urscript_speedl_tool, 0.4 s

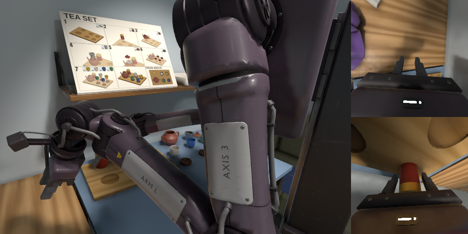R -310 457 754, -54 83 16, -29 0 -96, 66. L -290 312 382, -51 86 7, -50 -36 79, 30. Base. Camera 502, 1 31 95, 100 -5 0

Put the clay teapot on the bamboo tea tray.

speedl(in_tool([0.000, 0.001, -0.074, -0.01, -0.01, 0.01]), a=5) # right
rq_move(91) # right
speedl(in_tool([0.000, 0.000, 0.000, 0.00, 0.00, 0.00]), a=5) # left
rq_move(187) # left
set_base([0.000, 0.000, 0.000])
